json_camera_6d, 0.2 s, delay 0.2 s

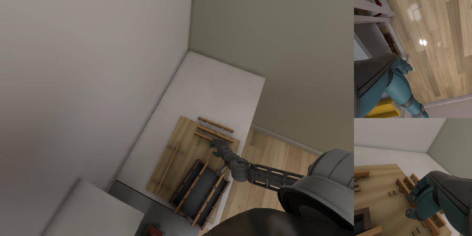R 198 170 869, -15 29 95, -16 -95 27, 19, tips 15 30 125, 24 64 125, 6 64 125, -10 40 66. L 178 797 559, -24 97 -4, 7 -2 -100, 96, tips 15 12 123, 21 -106 124, 4 -106 125, -13 -107 122. Base. Head -35 69. Camera 969, 0 -37 -93
{"right": {"position": [0.198, 0.170, 0.869], "rotation": [-0.977, 0.107, -0.187, -0.156, -0.951, 0.267], "gripper": 0.019, "thumb": [0.015, 0.030, 0.125], "index": [0.024, 0.064, 0.125], "middle": [0.006, 0.064, 0.125], "ring": [-0.010, 0.040, 0.066]}, "left": {"position": [0.178, 0.797, 0.559], "rotation": [0.968, 0.242, 0.067, 0.075, -0.024, -0.997], "gripper": 0.096, "thumb": [0.015, 0.012, 0.123], "index": [0.021, -0.106, 0.124], "middle": [0.004, -0.106, 0.125], "ring": [-0.013, -0.107, 0.122]}, "base": [0.000, 0.000, 0.000], "head": [-0.607, 1.197]}

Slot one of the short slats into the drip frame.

{"right": {"position": [0.212, 0.086, 0.902], "rotation": [-0.959, -0.201, -0.201, 0.139, -0.949, 0.283], "gripper": 0.019, "thumb": [0.014, 0.030, 0.125], "index": [0.024, 0.064, 0.125], "middle": [0.006, 0.064, 0.125], "ring": [-0.010, 0.040, 0.066]}, "left": {"position": [0.178, 0.797, 0.559], "rotation": [0.968, 0.242, 0.067, 0.075, -0.024, -0.997], "gripper": 0.096, "thumb": [0.015, 0.012, 0.123], "index": [0.021, -0.106, 0.124], "middle": [0.004, -0.106, 0.125], "ring": [-0.013, -0.107, 0.122]}, "base": [0.000, 0.000, 0.000], "head": [-0.605, 1.197]}
